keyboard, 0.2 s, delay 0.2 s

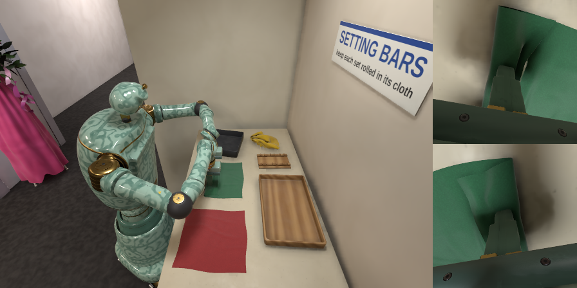R -73 758 756, 0 100 0, -100 0 9, 0. L -63 758 875, -1 100 -1, 100 1 -8, 0. Base. Camera 786, -3 57 82, 100 5 0

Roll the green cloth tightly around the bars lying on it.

R> d4 L> d3
